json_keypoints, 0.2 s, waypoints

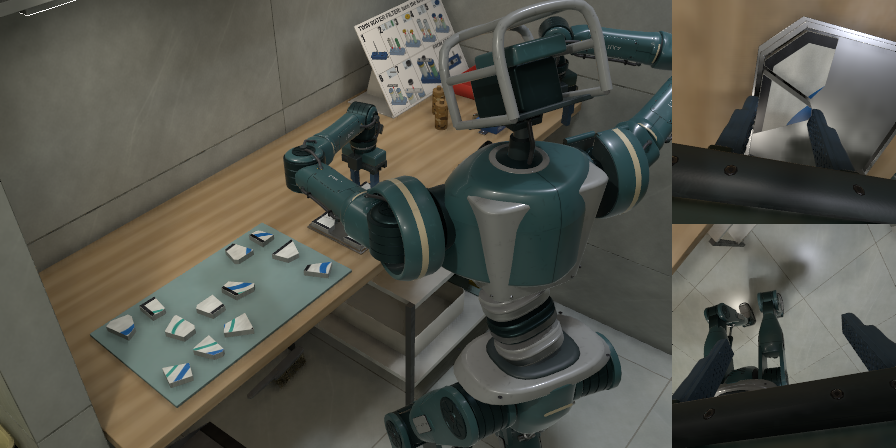R 293 -253 265, 0 0 -100, 0 -100 0, 110. L 560 69 37, 0 0 -100, -90 -44 0, 51. Base. Camera -832 646 1033, 76 -27 -59, -37 -93 -6
{"right": {"points": [292.7, -253.0, 384.8, 292.7, -187.9, 264.8, 292.6, -317.9, 264.8]}, "left": {"points": [560.2, 69.2, 157.4, 528.3, 53.5, 37.4, 591.7, 84.7, 37.3]}, "base": [0.0, 0.0, 0.000]}

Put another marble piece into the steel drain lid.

{"right": {"points": [292.6, -252.7, 384.9, 292.6, -187.6, 265.0, 292.5, -317.6, 264.9]}, "left": {"points": [560.8, 68.5, 148.4, 531.6, 54.1, 28.4, 589.6, 82.6, 28.3]}, "base": [-0.1, 0.0, 0.000]}
